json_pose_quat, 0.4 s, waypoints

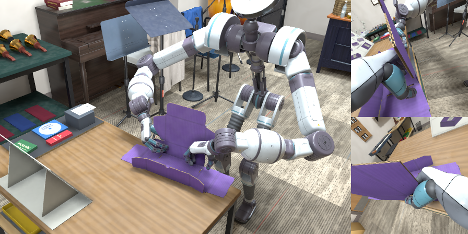R 646 -114 848, -31 80 -52, 94 17 -30, 0, tips 22 46 153, 29 62 153, 6 69 154. L 633 86 837, -18 -7 -98, -18 98 -4, 58, tips 21 -19 153, 30 -97 155, 6 -97 155. Base. Camera 1692 750 1841, -68 -52 -52, -62 78 2
{"right": {"position": [0.646, -0.114, 0.848], "rotation": [0.448, -0.611, -0.622, -0.201], "gripper": 0.000, "thumb": [0.022, 0.046, 0.153], "index": [0.029, 0.062, 0.153], "middle": [0.006, 0.069, 0.154]}, "left": {"position": [0.633, 0.086, 0.837], "rotation": [0.092, 0.088, -0.991, 0.028], "gripper": 0.058, "thumb": [0.021, -0.019, 0.153], "index": [0.030, -0.097, 0.155], "middle": [0.006, -0.097, 0.155]}, "base": [0.000, 0.000, 0.000]}

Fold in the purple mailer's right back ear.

{"right": {"position": [0.644, -0.114, 0.838], "rotation": [0.448, -0.612, -0.622, -0.195], "thumb": [0.024, 0.073, 0.143], "index": [0.029, 0.047, 0.147], "middle": [0.006, 0.062, 0.150]}, "left": {"position": [0.655, 0.101, 0.855], "rotation": [0.027, 0.094, -0.995, 0.024], "index": [0.030, -0.097, 0.154]}}
